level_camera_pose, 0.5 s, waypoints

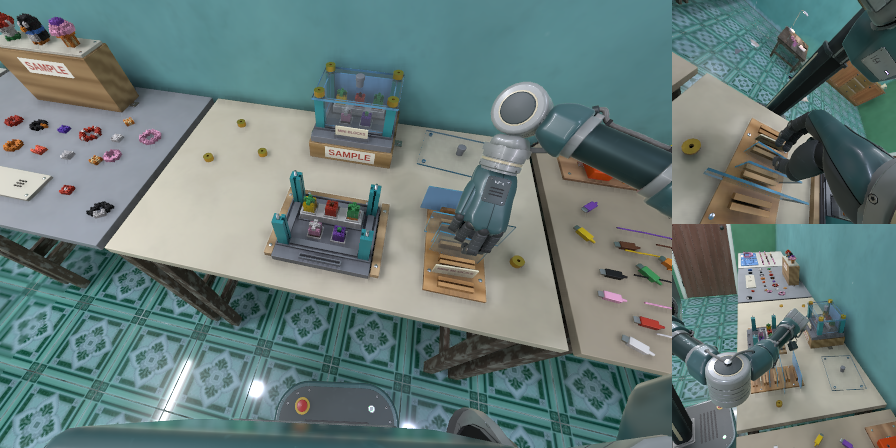R 249 452 260, 0 100 1, -34 0 -94, 13, tips 15 33 125, 24 61 125, 6 61 125, -10 40 66, -21 40 59. Base. Head 2 57. Camera 541, 0 84 55, 100 0 0
R562613315500600501466500406013t500500500i500500500m500500500r500500500l500500500 B500500500 E500500

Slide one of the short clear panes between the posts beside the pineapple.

R562615315500600501466500406011t500503500i500498500m500498500l499500500 E499500
